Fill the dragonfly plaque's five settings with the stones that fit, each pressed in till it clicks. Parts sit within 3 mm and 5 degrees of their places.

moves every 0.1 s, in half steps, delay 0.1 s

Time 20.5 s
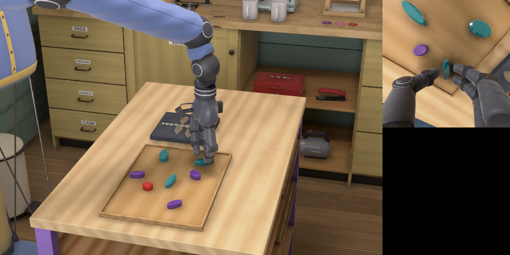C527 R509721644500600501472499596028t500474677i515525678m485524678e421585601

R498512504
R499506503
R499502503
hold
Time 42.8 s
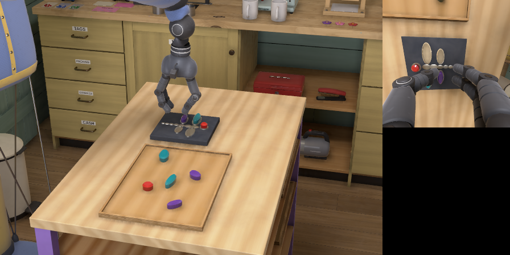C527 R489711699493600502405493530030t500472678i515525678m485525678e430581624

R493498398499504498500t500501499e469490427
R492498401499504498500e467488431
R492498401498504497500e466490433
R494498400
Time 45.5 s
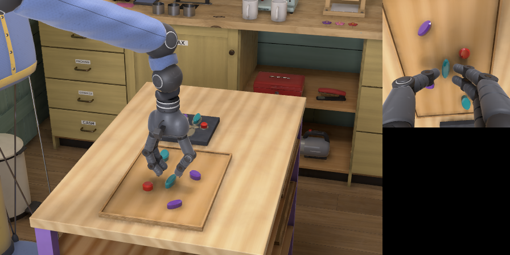C527 R484717618500600500408500540028t500474677i515525678m485525678e400579573

hold
hold
R499508503
R501518504
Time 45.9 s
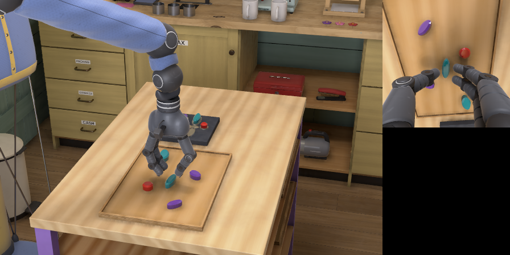C527 R485717618500600500408500540028t500474677i515525678m485525678e400579573

R501524504
R499522503
R499516503
R499510503
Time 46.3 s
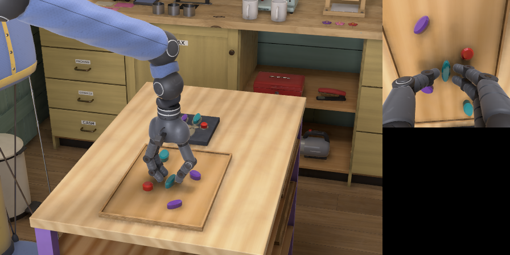C527 R485723618500600500408500540028t500474677i515525678m485525678e401583573

R499506503
R499504503
hold
hold
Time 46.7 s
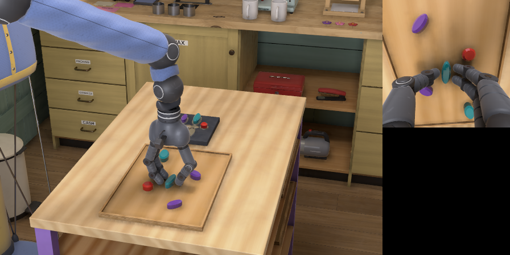C527 R485724618500600500408500540028t500474676i515525678m485525678e402584573

Rt500505500i500494500m500494500
hold
Rt500505500m500494500
Rt500505500i500494500m500494500
R499498503t500501500i500494500m500494500
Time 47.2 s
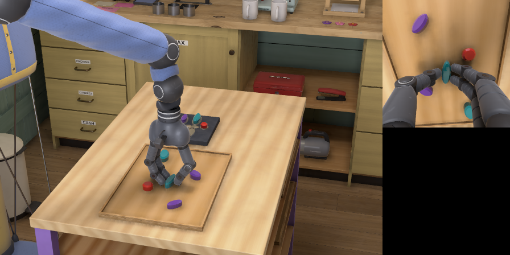C527 R485724618500600500408500540019t500478677i515520678m485519679e402584573

Ri500498499m500498499
Rt500504498i500497498m500497498
Rt500508497i500496498m500496498
Rt500509497i500495498m500494498
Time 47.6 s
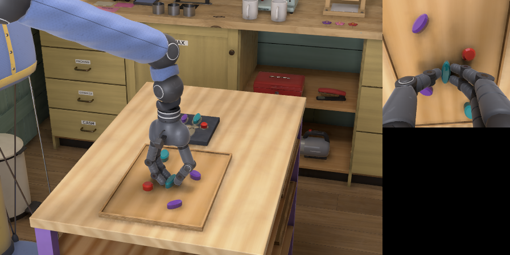C527 R485724618500600500408500540017t500478677i515518678m485518678e402584573

hold
Ri500494498
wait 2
R499478503
R501460504
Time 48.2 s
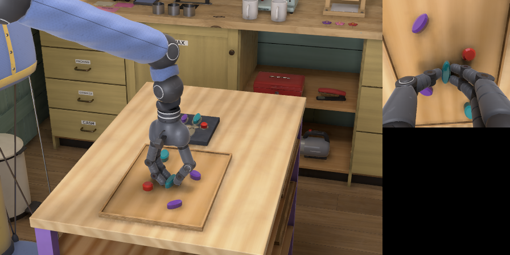C527 R485724618500600500408500540016t500479676i515518678m485517678e402584573

R503452515
R503458529e508476519
R508464550498498501500
R512468570498496501500
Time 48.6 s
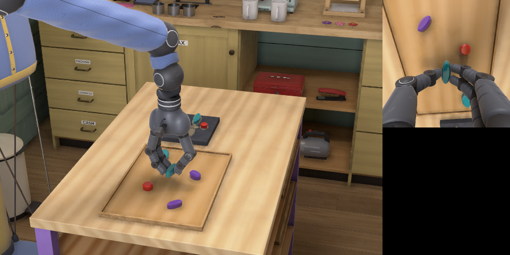C527 R485716621500600500408500540016t500479676i515518678m485518678e401579575

R516474586500494500500
R517484598500494500500
R517492602500494500500e547504560
R518494604500494500500e547506565
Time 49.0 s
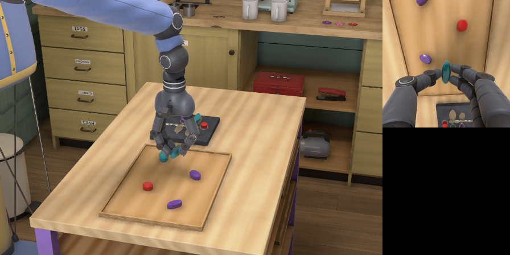C527 R489711639500600500407500537016t500479676i515518678m485518678e408577584

R518496604500494500500e546510566
R518498604500494500500e545512569
R520498603502494499500e542512568
R517498602502494499500
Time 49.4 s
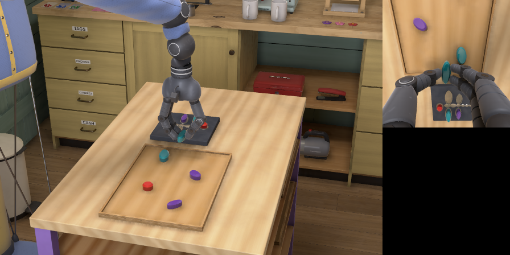C527 R493711661500600499405500532016t500479676i515518678m485518678e418577599

R516498593
R514502583500496500500
R511510565500496500500
R508516550
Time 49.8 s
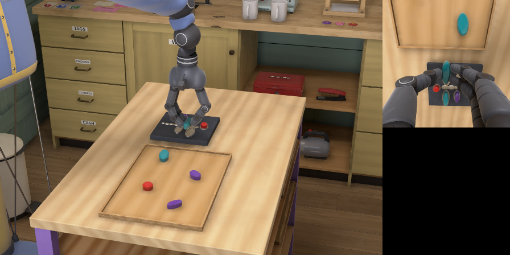C527 R498711681500600500404500529016t500479676i515518678m485518678e426579613

R504516531502498499500
R503514518
R500508507
R498504504
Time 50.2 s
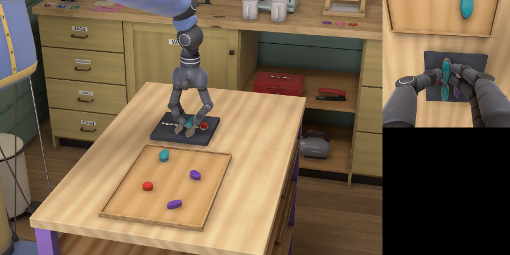C527 R499715689500600500404500527016t500479676i515518678m485518678e429583619

hold
hold
R498498501
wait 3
R498498501
R497498499
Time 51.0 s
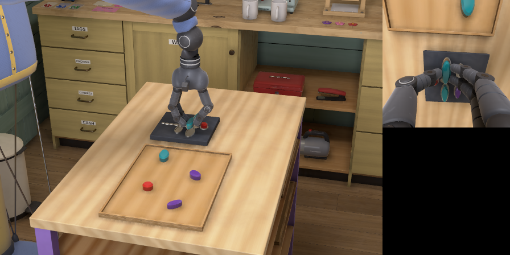C527 R499716689500600500404500527016t500479676i515518678m485518678e429584619

hold
hold
hold
R498508504498498501500
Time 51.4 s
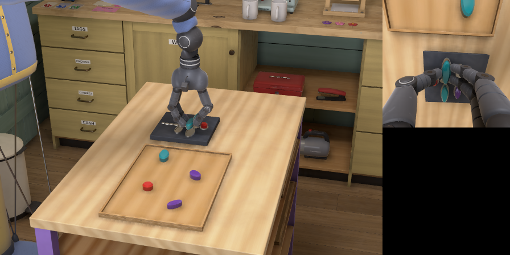C527 R499716689500600500404500527016t500479676i515518678m485518678e429584619

R498516504498496501500
R498520504
R498516501
R498512501
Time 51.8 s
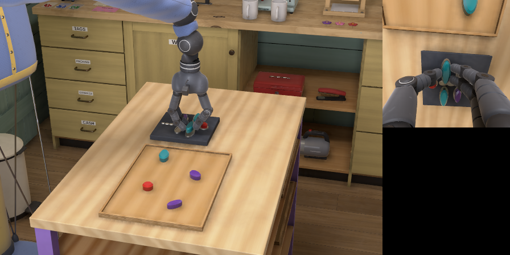C527 R499720689499600500403499525016t500479676i515518678m485518678e430586620

R500508500
R498504501
R498502501t500506498i500496499m500496499e500502500
Rt500502499i500499499m500498499e500502500
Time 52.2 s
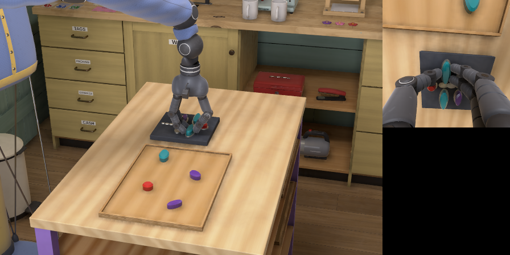C527 R499722689499600500403499525016t500479676i515518678m485517678e430587620

Rt500499500i500501500m500501500
Rt500498500i500502500m500502500
Rt500497500i500503500m500503500
Rt500497500i500503500m500503500
R498498501
hold
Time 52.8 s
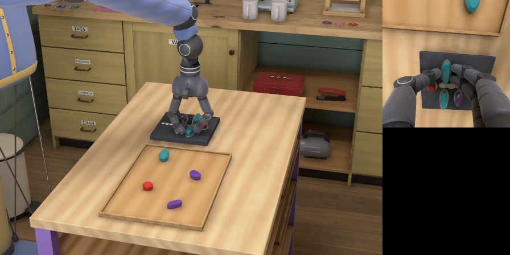C527 R499722689499600500403499525022t500476676i515521678m485521678e430587620

Rt500499500
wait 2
R498484501
R497468502
R492466503501500502500t500501500i500501500m500501500
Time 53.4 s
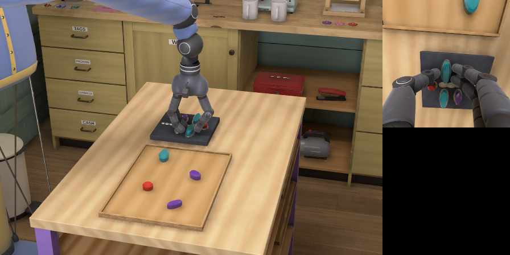C527 R499720689499600500403500525025t500475676i515522678m485522678e430586620

R485474506502500506500
R477486509502500510500
R471498511502500513500
R478506508501500509500
